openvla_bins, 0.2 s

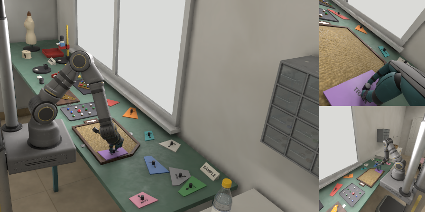R -217 211 1681, -31 76 57, 63 -29 72, 8, tips 13 25 104, 13 53 106, 5 37 62. Base. Camera 1739, 9 -89 -44

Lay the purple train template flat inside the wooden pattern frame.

128 128 128 128 128 128 8 128 130 128 129 125 128 128 128 128 128 128 128
